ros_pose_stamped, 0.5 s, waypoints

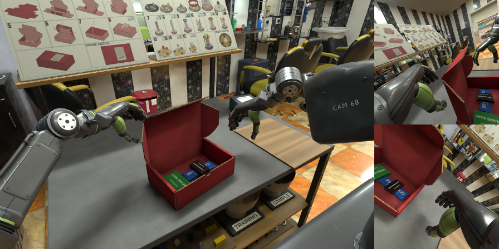R 477 -215 978, 1 5 -100, 97 26 2, 67, tips 15 6 124, 21 88 125, 4 88 125, -13 88 122, -27 89 109. L 562 117 1053, 10 -60 -79, -64 57 -51, 60, tips 15 -9 124, 21 -84 125, 4 -84 125, -13 -85 122, -27 -83 111. Base. Camera 11 252 1366, 77 -41 -49, -49 -87 -3
right_pose: {position: {x: 0.4767, y: -0.2145, z: 0.9783}, orientation: {x: -0.609, y: -0.793, z: -0.024, w: 0.013}}
right_gripper: {position: 0.0673}
right_thumb: {thumb_x: 0.0154, thumb_y: 0.0058, thumb_z: 0.1242}
right_index: {index_x: 0.0207, index_y: 0.0881, index_z: 0.1253}
right_middle: {middle_x: 0.0039, middle_y: 0.0881, middle_z: 0.1253}
right_ring: {ring_x: -0.0126, ring_y: 0.0882, ring_z: 0.1216}
right_little: {little_x: -0.0272, little_y: 0.0894, little_z: 0.1091}
left_pose: {position: {x: 0.5623, y: 0.1170, z: 1.0531}, orientation: {x: 0.339, y: -0.885, z: 0.314, w: 0.062}}
left_gripper: {position: 0.0604}
left_thumb: {thumb_x: 0.0146, thumb_y: -0.0087, thumb_z: 0.1244}
left_index: {index_x: 0.0211, index_y: -0.0840, index_z: 0.1250}
left_middle: {middle_x: 0.0041, middle_y: -0.0843, middle_z: 0.1254}
left_ring: {ring_x: -0.0125, ring_y: -0.0852, ring_z: 0.1219}
left_little: {little_x: -0.0268, little_y: -0.0834, little_z: 0.1108}
base: {forward: 0.0000, left: 0.0000, turn_left: 0.000}

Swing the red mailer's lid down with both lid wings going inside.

right_pose: {position: {x: 0.5439, y: -0.1803, z: 1.0164}, orientation: {x: -0.387, y: -0.903, z: -0.175, w: 0.062}}
right_thumb: {thumb_x: 0.0154, thumb_y: 0.0061, thumb_z: 0.1243}
right_index: {index_x: 0.0206, index_y: 0.0879, index_z: 0.1253}
right_middle: {middle_x: 0.0039, middle_y: 0.0884, middle_z: 0.1252}
right_ring: {ring_x: -0.0125, ring_y: 0.0884, ring_z: 0.1216}
right_little: {little_x: -0.0273, little_y: 0.0898, little_z: 0.1094}
left_pose: {position: {x: 0.5629, y: 0.1172, z: 1.0529}, orientation: {x: 0.338, y: -0.885, z: 0.314, w: 0.062}}
left_gripper: {position: 0.0606}
left_thumb: {thumb_x: 0.0150, thumb_y: -0.0084, thumb_z: 0.1244}
left_middle: {middle_x: 0.0044, middle_y: -0.0843, middle_z: 0.1256}
left_ring: {ring_x: -0.0126, ring_y: -0.0851, ring_z: 0.1219}
left_little: {little_x: -0.0274, little_y: -0.0872, little_z: 0.1095}
base: {forward: 0.0000, left: 0.0001, turn_left: 0.000}
